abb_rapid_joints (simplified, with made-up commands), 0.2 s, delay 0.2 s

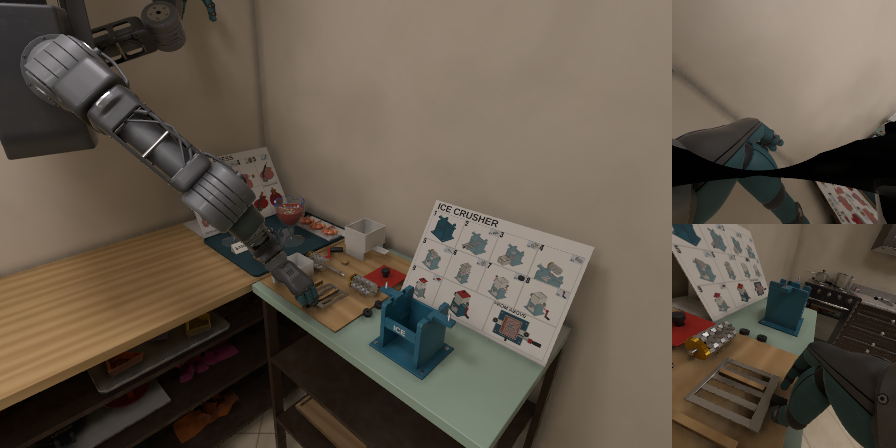R joints 37 44 -89 85 12 -77 162, 454 -343 893, 32 3 -95, 10 -99 0, 15, tips 15 26 124, 15 67 125, 6 44 75, -10 40 66. L joints 104 -20 53 87 -64 -115 -54, 532 393 1634, 0 0 -100, -100 0 0, 96, tips 15 12 123, 21 -106 124, 4 -106 125, -13 -107 122. Torso joints 707. Base. Camera -60 -1094 1551, 57 70 -42, 78 -63 0
T_ROB_R: MoveAbsJ [37.0,44.5,-89.5,85.4,11.8,-77.0,161.8], v10, fine, tool0;
T_ROB_R: g_MoveTo 14.7;
T_ROB_R: Set_thumb [15.0,25.7,124.4];
T_ROB_R: Set_index [15.2,67.2,125.3];
T_ROB_R: Set_middle [6.3,43.6,74.6];
T_ROB_R: Set_ring [-10.0,40.1,66.5];
T_ROB_L: MoveAbsJ [103.6,-19.7,53.0,87.1,-64.0,-115.2,-54.1], v10, fine, tool0;
T_ROB_L: g_MoveTo 96.0;
T_ROB_L: Set_thumb [15.0,12.0,123.1];
T_ROB_L: Set_index [21.1,-105.6,124.2];
T_ROB_L: Set_middle [4.0,-106.2,125.3];
T_ROB_L: Set_ring [-12.6,-106.9,121.5];
Set_torso [707.2];
Set_base [0.0,0.0,0.0];

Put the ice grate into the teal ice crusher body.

T_ROB_R: MoveAbsJ [36.8,43.7,-89.4,83.8,11.6,-76.3,161.8], v40, fine, tool0;
T_ROB_R: g_MoveTo 15.2;
T_ROB_R: Set_thumb [15.2,25.8,124.3];
T_ROB_R: Set_index [15.2,67.7,125.2];
T_ROB_R: Set_middle [6.2,43.1,74.3];
T_ROB_R: Set_ring [-10.0,40.5,66.3];
Set_base [-0.1,0.0,0.0];
